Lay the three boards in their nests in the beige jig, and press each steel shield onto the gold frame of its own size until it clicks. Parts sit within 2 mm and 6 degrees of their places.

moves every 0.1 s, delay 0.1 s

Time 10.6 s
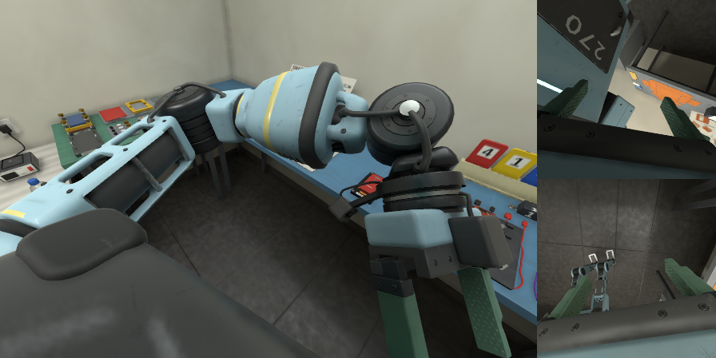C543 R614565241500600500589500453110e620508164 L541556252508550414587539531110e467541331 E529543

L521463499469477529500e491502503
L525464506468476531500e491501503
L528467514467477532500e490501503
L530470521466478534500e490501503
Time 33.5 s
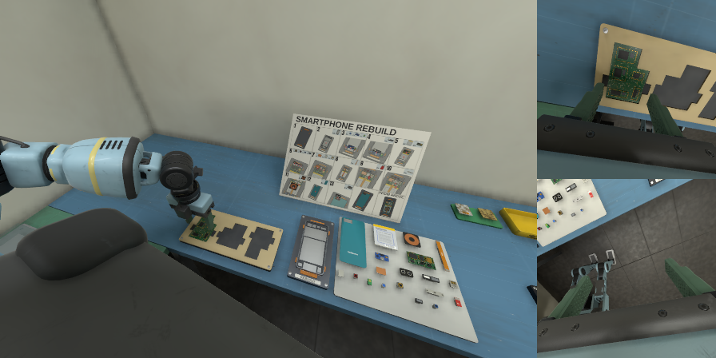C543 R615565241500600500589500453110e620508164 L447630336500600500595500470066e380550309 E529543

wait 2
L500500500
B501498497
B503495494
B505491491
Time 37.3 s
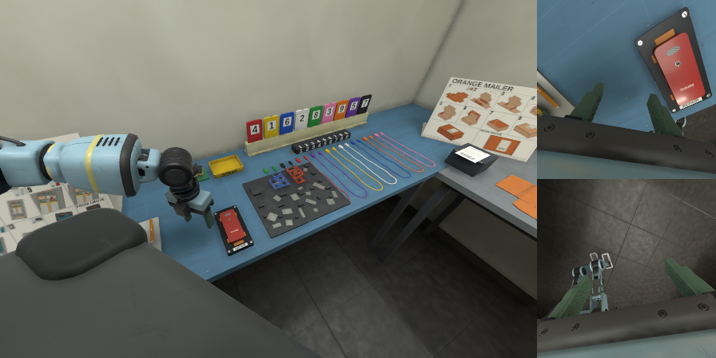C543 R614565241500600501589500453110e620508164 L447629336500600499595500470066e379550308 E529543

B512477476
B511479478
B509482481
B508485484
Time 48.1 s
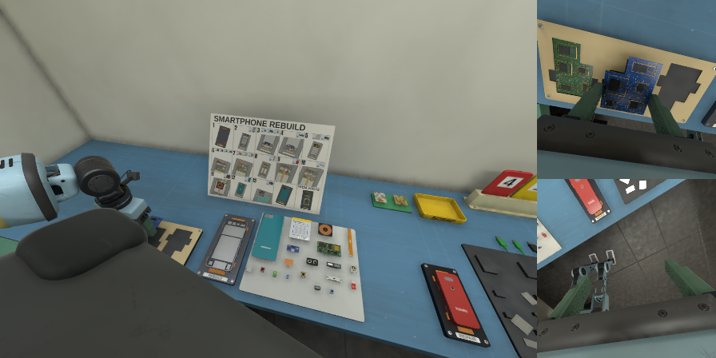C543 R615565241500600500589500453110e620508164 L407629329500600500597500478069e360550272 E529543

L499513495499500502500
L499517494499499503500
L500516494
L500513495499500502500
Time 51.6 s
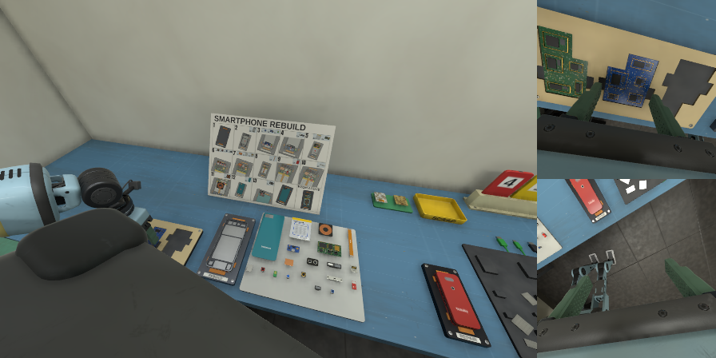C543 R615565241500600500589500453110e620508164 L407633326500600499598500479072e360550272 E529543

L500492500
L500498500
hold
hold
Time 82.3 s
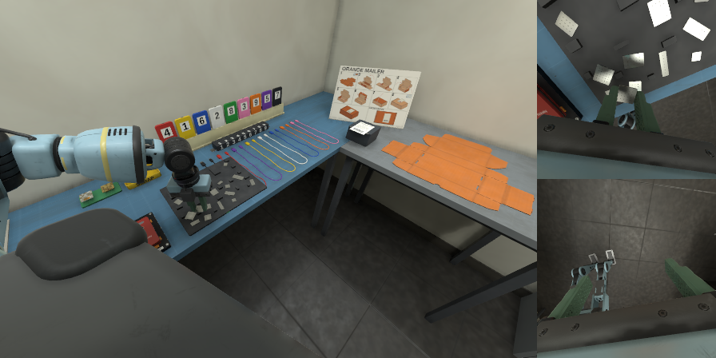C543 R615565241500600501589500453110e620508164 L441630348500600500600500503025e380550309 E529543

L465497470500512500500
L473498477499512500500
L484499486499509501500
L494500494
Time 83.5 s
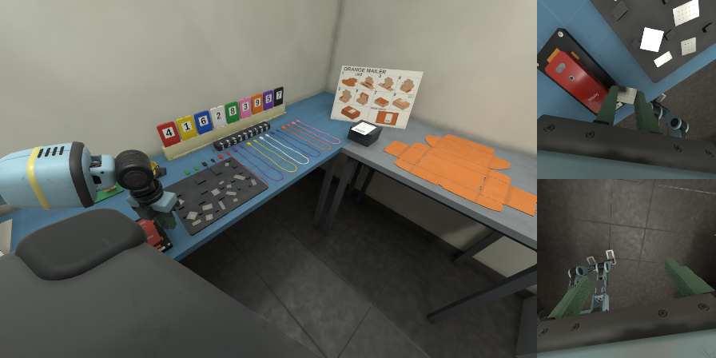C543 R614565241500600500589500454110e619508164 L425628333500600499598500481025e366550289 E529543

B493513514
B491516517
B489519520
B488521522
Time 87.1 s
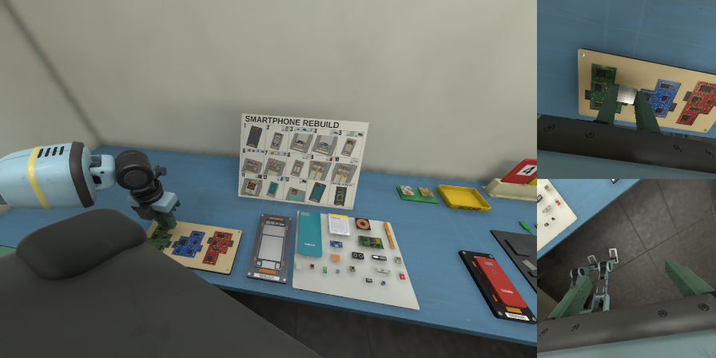C543 R615565241500600500588500453110e620508164 L425629333500600499598500481025e367550289 E529543

B493513513
B494510511
B496507508
B498504505
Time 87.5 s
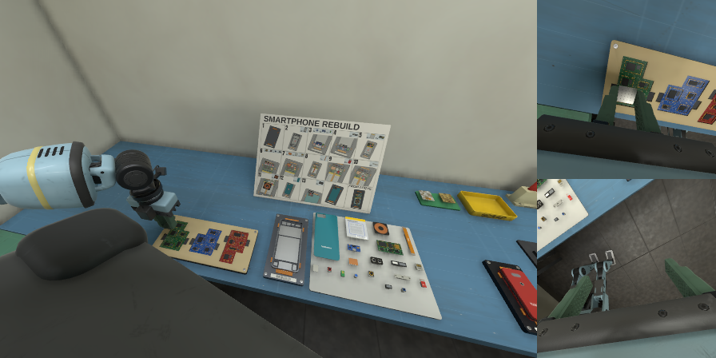C543 R615565241500600500589500453110e620508164 L425628333500600499598500481025e367550289 E529543

B499502502
hold
hold
hold
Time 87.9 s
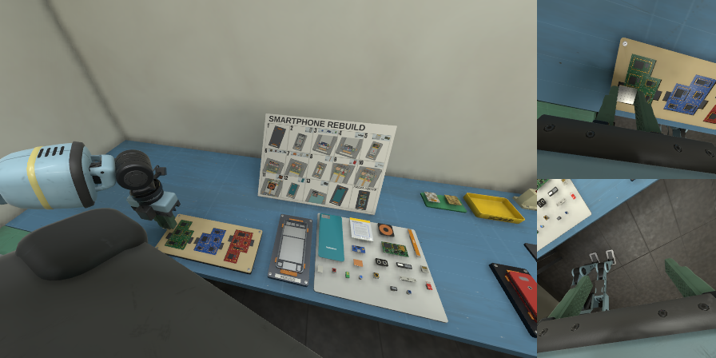C543 R615565241500600500589500453110e620508164 L425628333500600499598500481025e366550289 E529543

L503507501
L506515501500501500500
L507519502
L507520502500501500500
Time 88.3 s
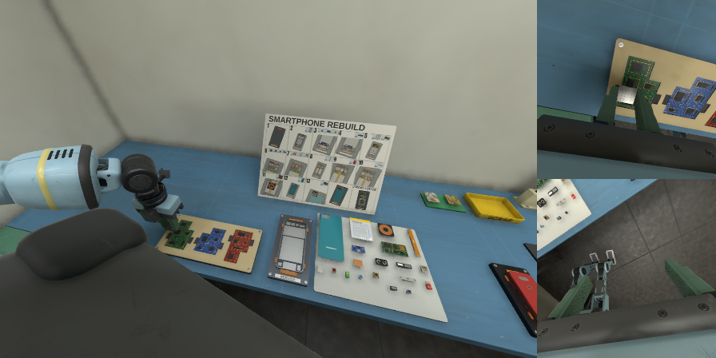C543 R615565241500600500589500453110e620508164 L426632334500600499598500480025e368550291 E529543

L505515502
L503509500
L502503500
hold
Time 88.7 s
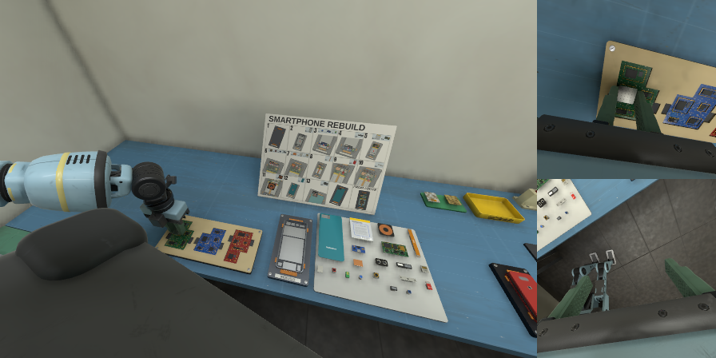C543 R615565241500600500589500453110e620508164 L428638334500600499598500479025e370551296 E529543

L500500500
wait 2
L500502500500501500500
L499504500
hold
L500501500
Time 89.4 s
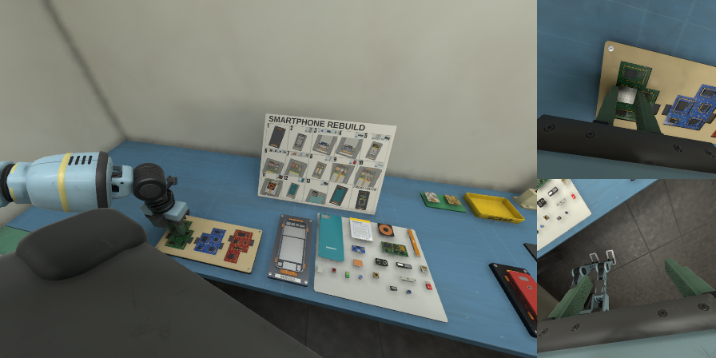C543 R615565241500600500589500453110e620508164 L428639334500600499598500479025e370551296 E529543

hold
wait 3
L501500500
hold
hold
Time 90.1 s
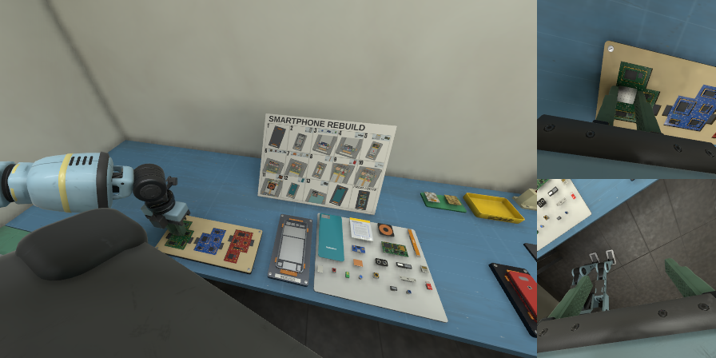C543 R615565241500600500589500453110e620508164 L428639334500600499598500479025e370551296 E529543

hold
L500500500500500500510
L500500500500500500505
hold
hold
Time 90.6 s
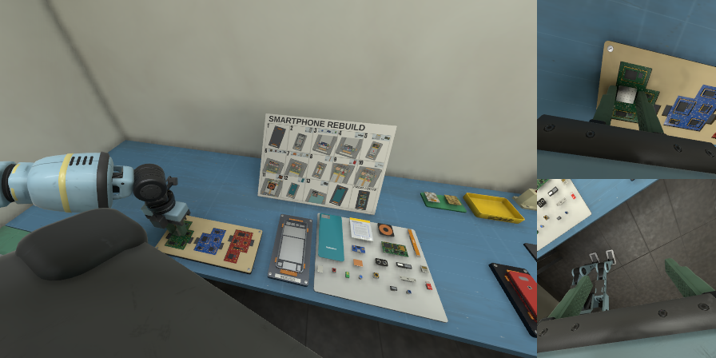C543 R615565241500600500589500453110e620508164 L429639334500600499598500479030e370551296 E529543

L500499500
L500496500
L500495500
hold
hold
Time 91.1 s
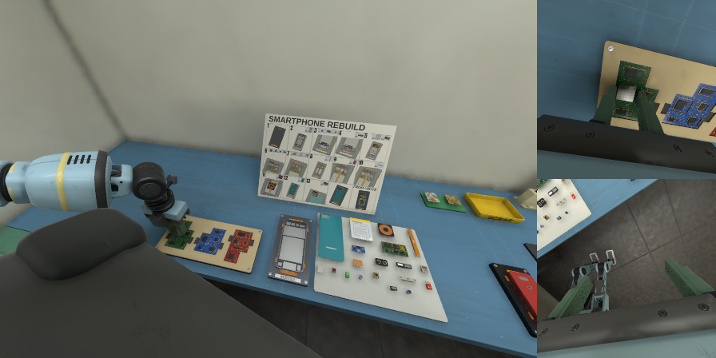C543 R615565241500600500589500453110e620508164 L429638334500600499598500479030e370551296 E529543

hold
L500500500500500501470
hold
L500500500500500500500
hold
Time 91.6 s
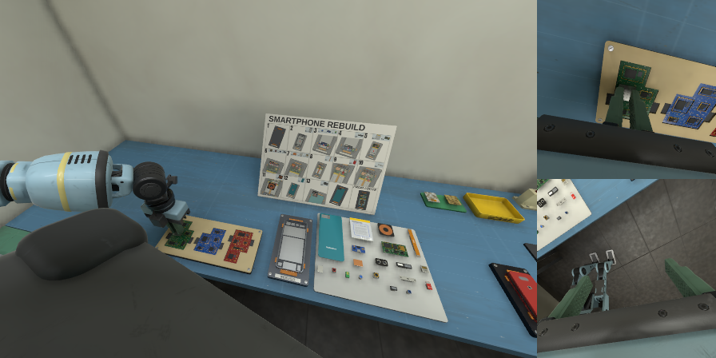C543 R615565241500600500589500453110e620508164 L429638334499600499598501478003e370551296 E529543

hold
hold
L500502500
L500505500
L500508500
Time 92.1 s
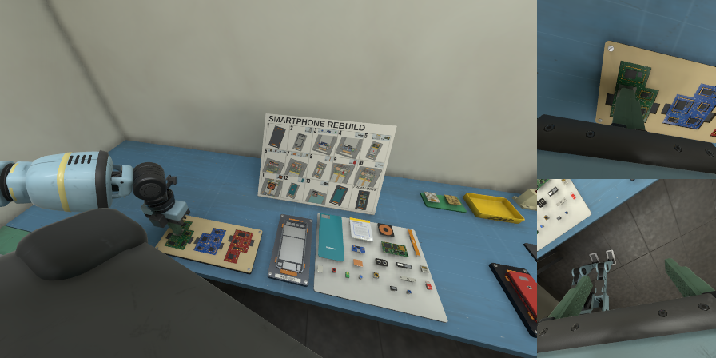C543 R615565241500600500589500453110e620508164 L429638334499600499598501479000e370551296 E529543

L500510500
L499512499
L499512499
L500507499
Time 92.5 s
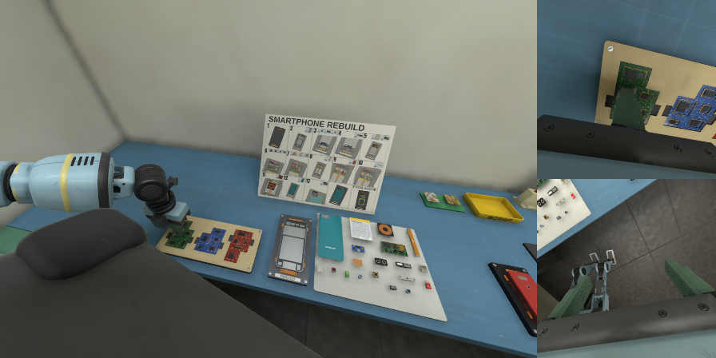C543 R615565241500600501589500453110e620508164 L428639335499600500598501479000e370551297 E529543

L500497500
L500484502
L501468505
L502469505
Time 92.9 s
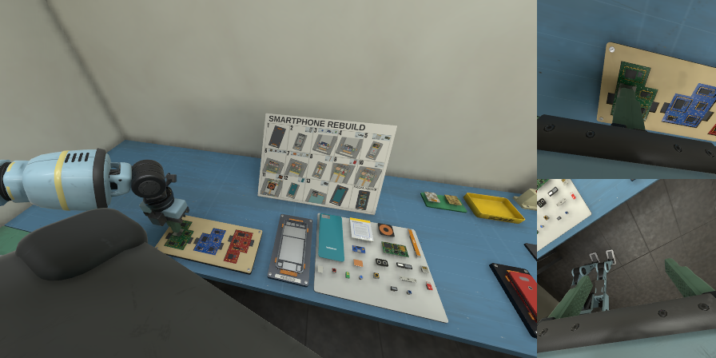C543 R614565241500600500589500453110e620508163 L428634335499600499598501479000e370551295 E529543

L502485502
L500497501
hold
hold
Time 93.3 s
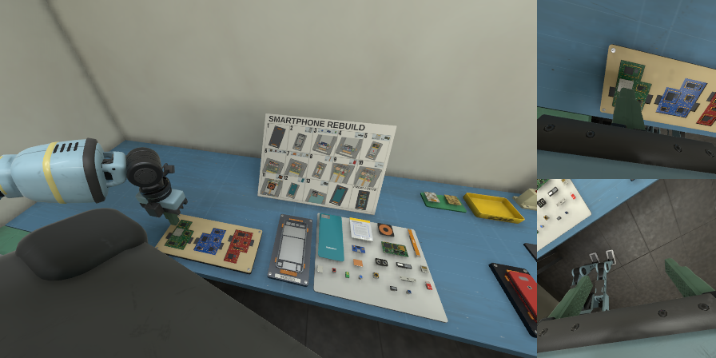C543 R615565241500600500589500453110e620508163 L429628336499600499598500478000e369550294 E529543

hold
hold
B501498498
B502496495
B504493491
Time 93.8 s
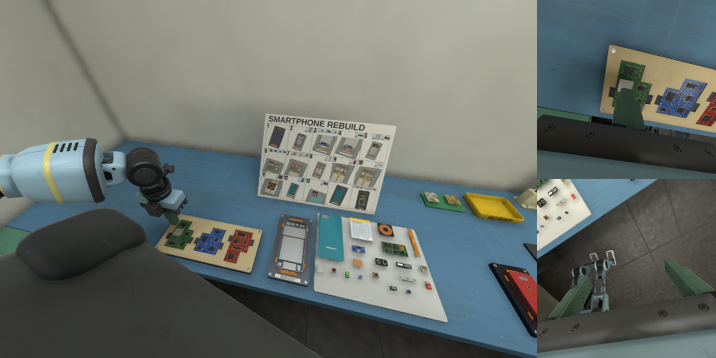C543 R615565241500600500589500453110e620508164 L429629336499600499598500478000e369550294 E529543

B505490488
B506487484
B508484481
B509481477
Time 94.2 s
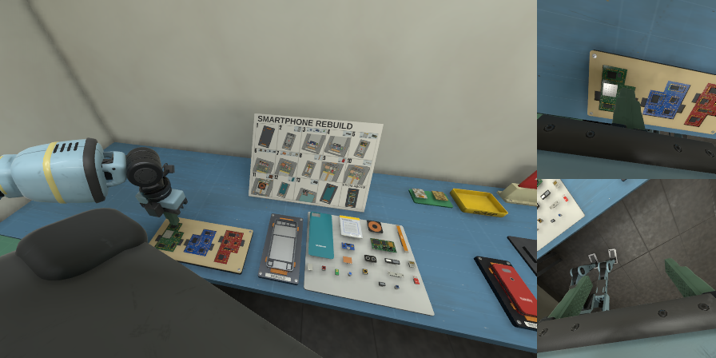C543 R615565241500600500588500453110e620508163 L429629336499600499598500478000e369550294 E529543

B510478474
B512476471
B513473468
B514471465
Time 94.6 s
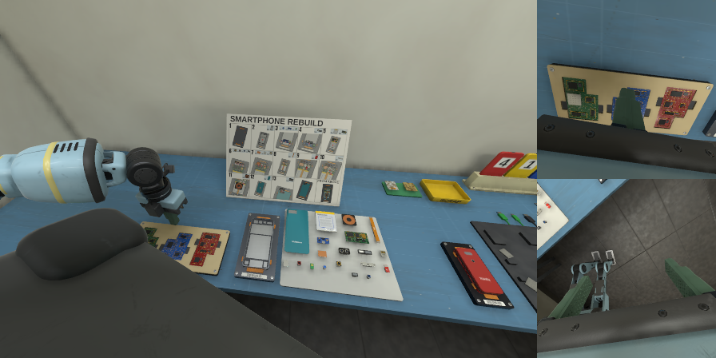C543 R615565241500600500588500453110e620508164 L429628336499600499598500478000e369550294 E529543

B514469463
B515468461
B516466458
B517464456
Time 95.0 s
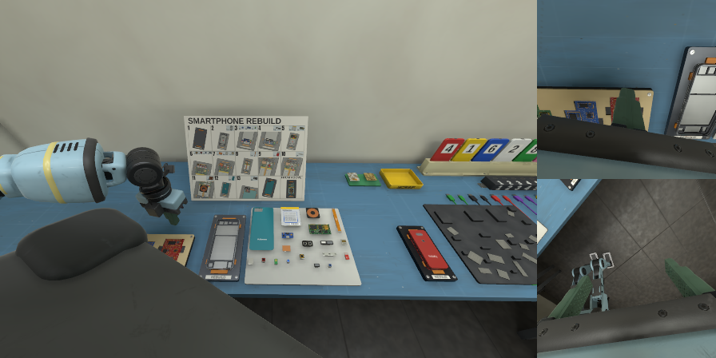C543 R615565241500600500589500453110e620508164 L429629336499600499598500478000e369550294 E529543

B517462455
B517461454
B518460453
B518460452
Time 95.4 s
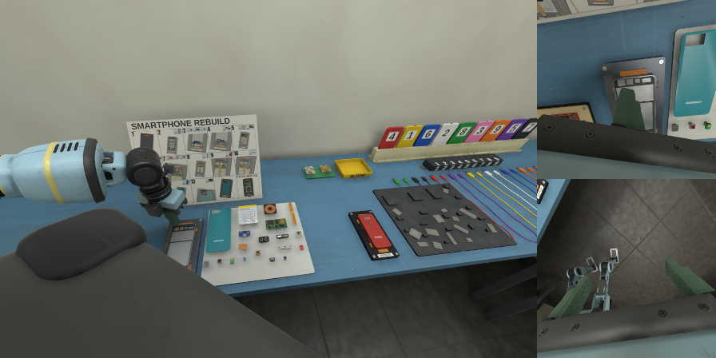C543 R615565241500600500589500453110e620508163 L429629336499600499598500478000e369550294 E529543

B518460452
B518460451
B519459451
B519460452
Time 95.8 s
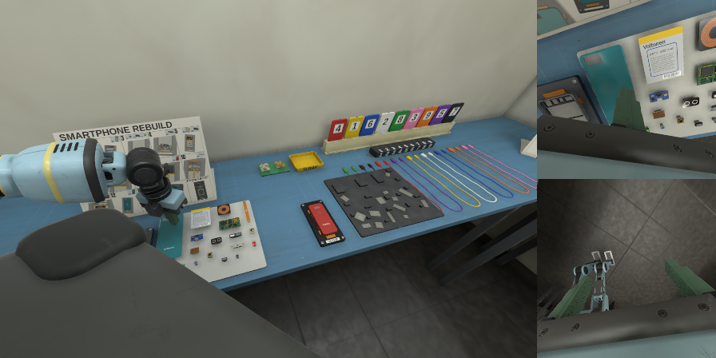C543 R615565241500600500589500453110e620508163 L429629336499600499598500479000e369550294 E529543

B518460452
B518461453
B517462454
B517463456
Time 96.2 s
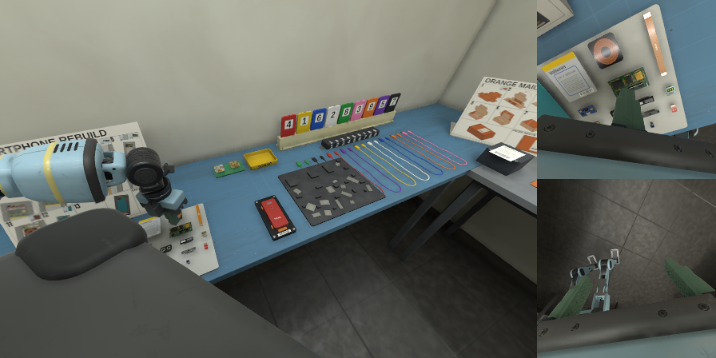C543 R615565241500600500589500453110e620508163 L429629336499600499598501479000e369550294 E529543

B516464458
B516466459
B515468461
B514470464
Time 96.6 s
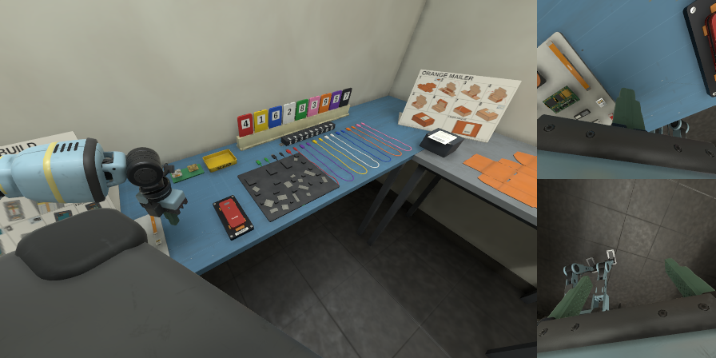C543 R614565241500600500589500453110e620508164 L429628336499600499598501479000e369550294 E529543

B513473467
B512475469
B511477472
B510479475
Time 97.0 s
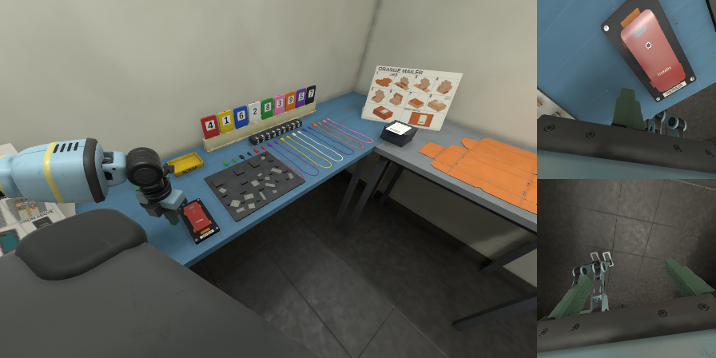C543 R614565241500600501589500453110e620508164 L429628336499600499598501479000e369550294 E529543

B509482479
B507485482
B506488485
B504491489
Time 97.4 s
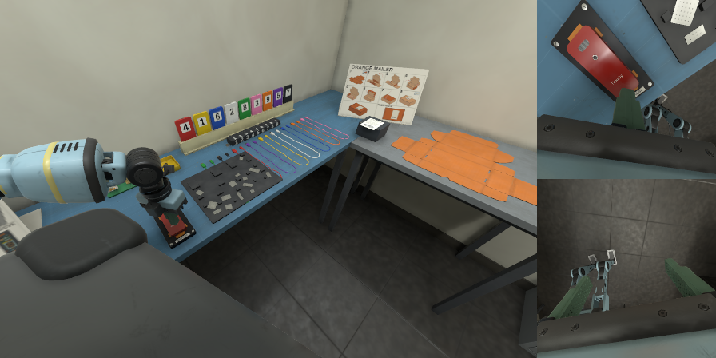C543 R614565241500600500589500453110e620508164 L429628336499600499598501479000e369550294 E529543

B503494493
B502497496
hold
hold
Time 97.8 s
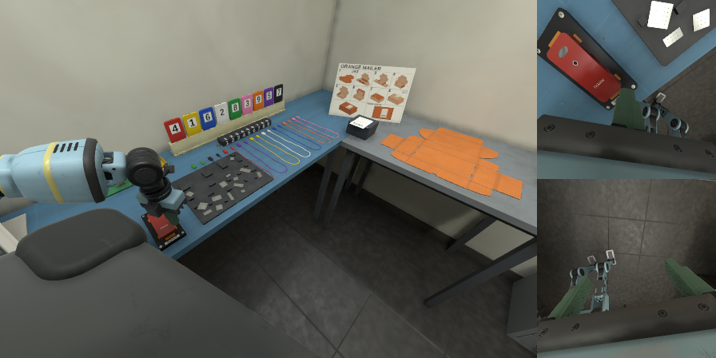C543 R614565241500600500589500453110e620508164 L429628336499600499598501479000e369550294 E529543

hold
hold
hold
L506501508500499500540
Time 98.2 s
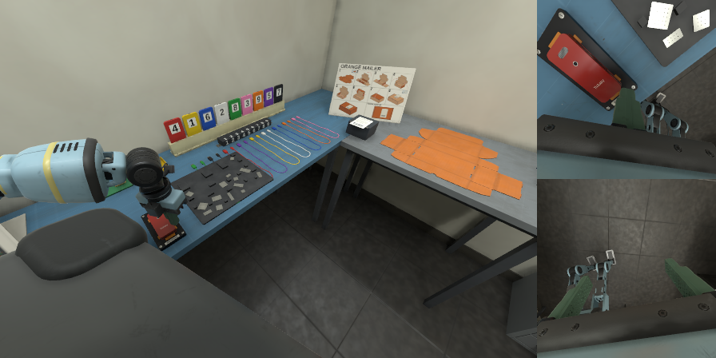C543 R615565241500600500589500453110e620508164 L429628336499600499598500478000e369550294 E529543

L513501517500498500540
L522502527500498500540
L527503534500499500530
L530503538500499500500
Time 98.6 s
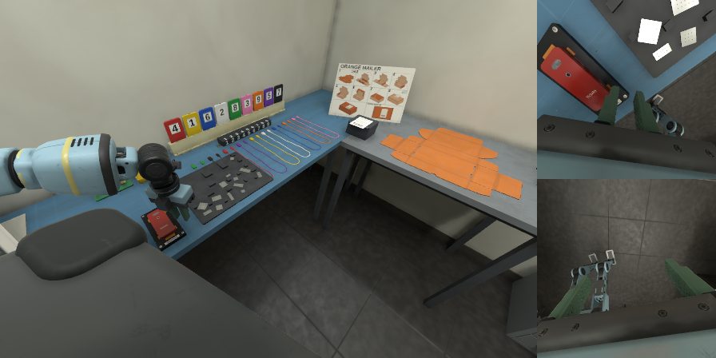C543 R615565241500600500589500453110e620508164 L434629343499600499598501481031e374551301 E529543

L531502539500498499500
L531502539e534501531
L530503539500498500500e538501530
L530503539e539502527
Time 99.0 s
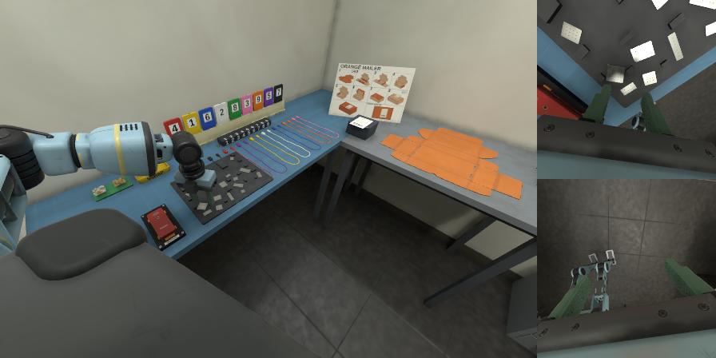C543 R615565241500600500589500453110e620508164 L447630360500600499599500483046e388552316 E529543

L531503539501498500500e541504525
L531503540501498500500e543506522
L530503539e545506520
L526508534500498500500
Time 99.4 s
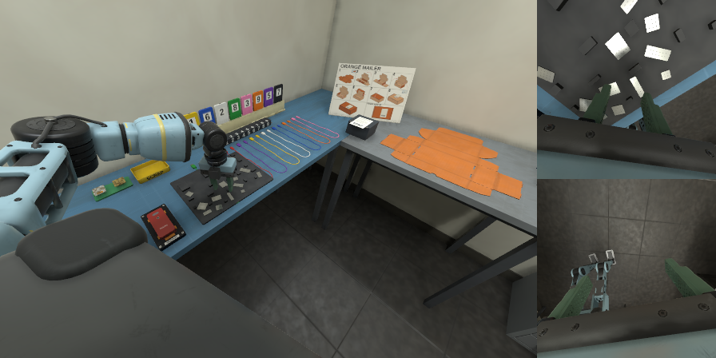C543 R615565241500600500589500453110e620508164 L460632377500600499599500486046e406554328 E529543

L521513527
L512515516501499500500
L504517507
L500514502
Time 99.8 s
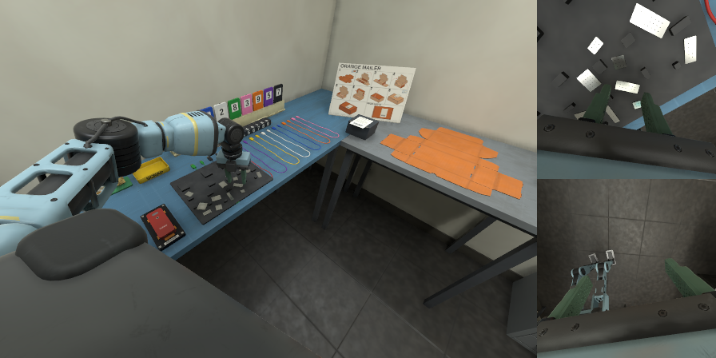C543 R614565241500600500589500453110e620508163 L469636388500600499599500488046e422558333 E529543

L500509500
L500505499
hold
hold
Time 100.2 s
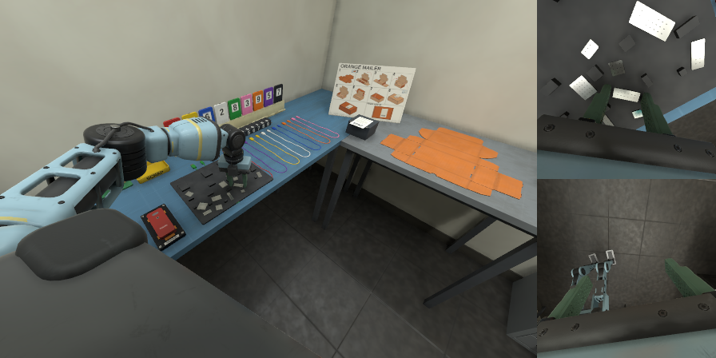C543 R614565241500600500589500453110e620508163 L469641389500600499599500488046e424560333 E529543

hold
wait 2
L500500500500500500488
hold
hold
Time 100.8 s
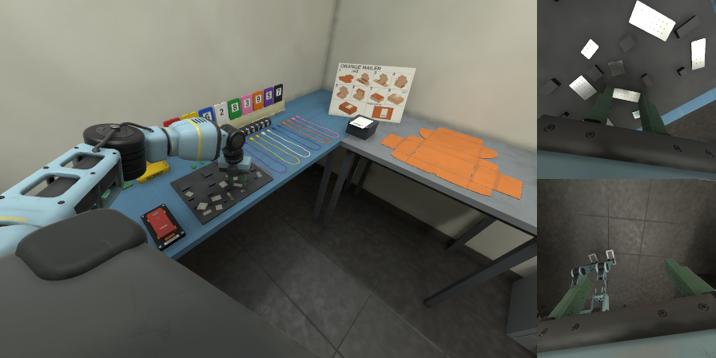C543 R614565241500600500589500453110e620508163 L469641389500600500599500488038e423560333 E529543

hold
L500499500500500500496
L500494500
L499487499
L492482490500501500500
L483480479500503500500
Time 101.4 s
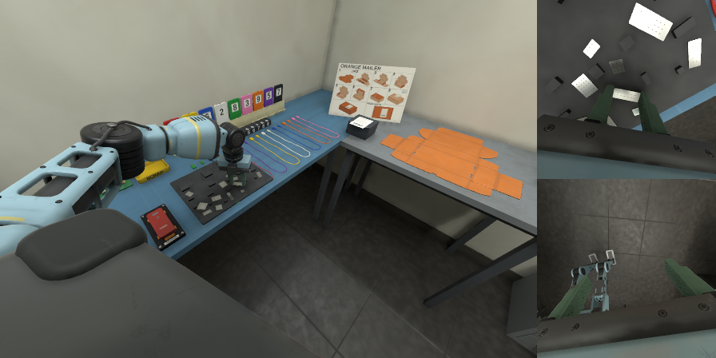C543 R614565241500600500589500453110e620508163 L469638389500600500599500488038e422559333 E529543

L474485470500504500500e457485487
L469492463499504500500e454488482
L467496460499504500500e454492478
L467496460499504500500
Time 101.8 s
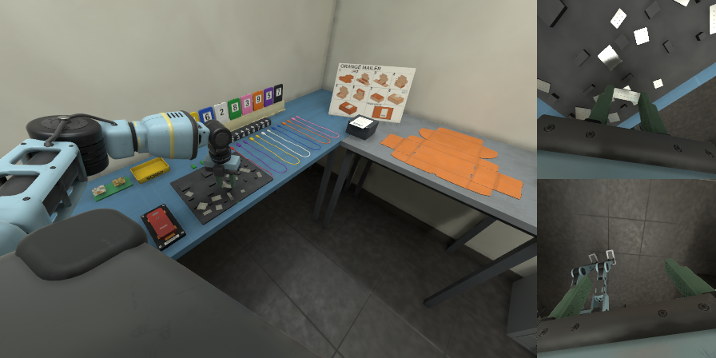C543 R614565241500600500589500453110e620508164 L459632377500600500598500483038e405553327 E529543

L467496459499504500500
L467496459500504500500
L468496461500504500500
L471496464499504500500
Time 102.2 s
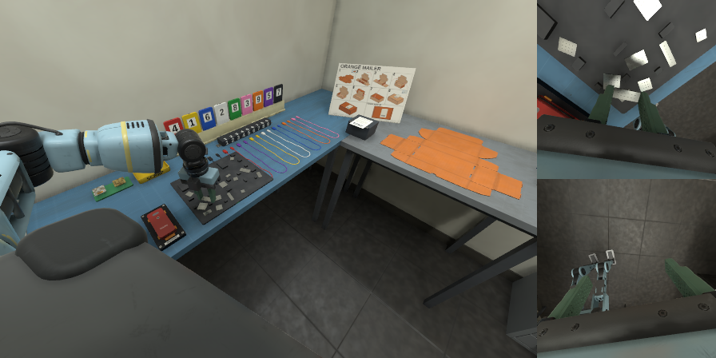C543 R615565241500600500589500453110e620508164 L445630359500600500597500477038e386552315 E529543

L477497472499504500500
L484498480500504500500
L491499490
L497500497
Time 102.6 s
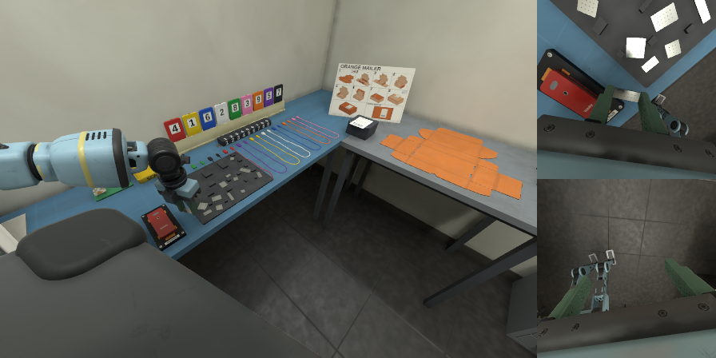C543 R615565241500600500589500453110e620508164 L435629346500600500596500471038e375551303 E529543

hold
hold
hold
B499502502
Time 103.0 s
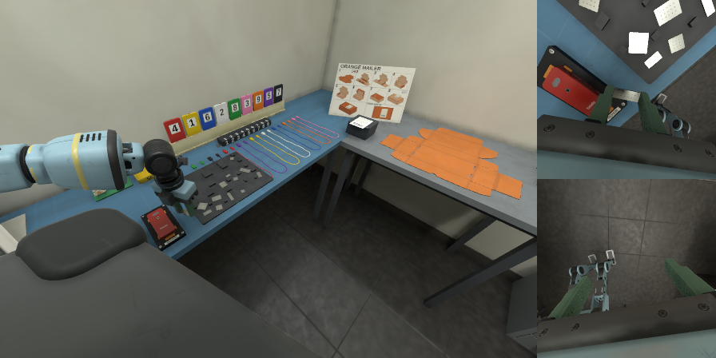C543 R615565241500600500589500453110e620508164 L434629345500600500595500470038e375551302 E529543

B497505507
B496508512
B494511516
B492514521
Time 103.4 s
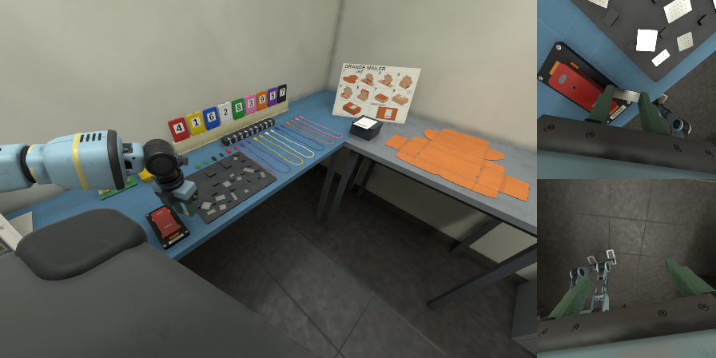C543 R614565241500600500589500454110e620508164 L434628345500600500596500470038e374551302 E529543

B490517525
B488519529
B487522534
B485525538
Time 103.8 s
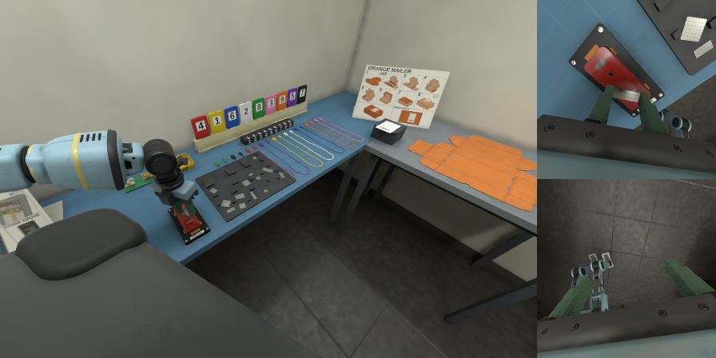C543 R614565241500600500589500453110e620508164 L434629345500600500596500470038e374551302 E529543

B484528541
B482529544
B481531547
B480533550
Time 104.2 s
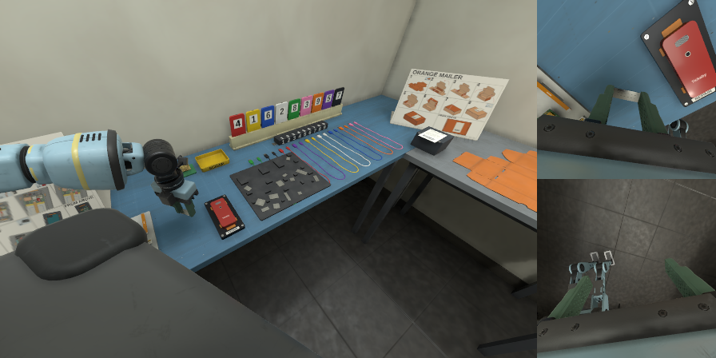C543 R615565241500600500589500453110e620508163 L434629345500600500596500470038e375551302 E529543

B479534553
B478535555
B477537556
B476538557
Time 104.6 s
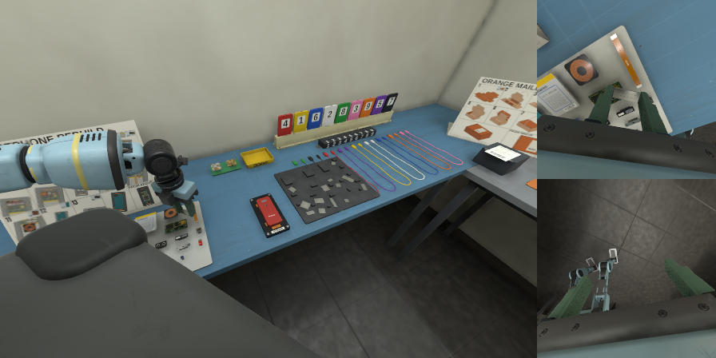C543 R615565241500600500589500453110e620508164 L434629345500600500596500470038e375551302 E529543

B476538558
B476538558
B476538558
B476538558
